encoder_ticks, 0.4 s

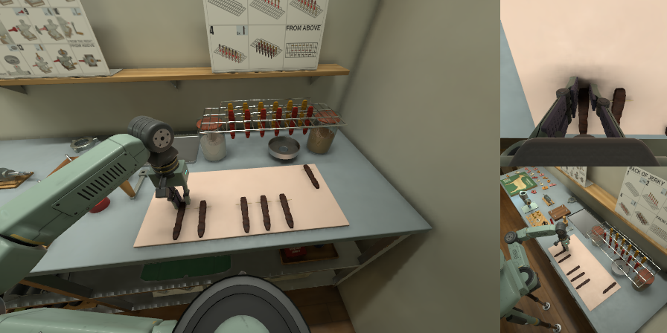R joints -88 97 75 122 76 99 144, 580 174 30, 0 0 -100, 0 -100 0, 20. Torso joints 561. Base. Head -6 43. Camera 238 -9 476, 73 -8 -68, -11 -99 0
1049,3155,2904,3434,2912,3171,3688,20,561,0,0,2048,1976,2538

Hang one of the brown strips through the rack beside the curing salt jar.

1058,3199,2797,3434,2869,3171,3653,11,561,0,0,2048,1977,2537
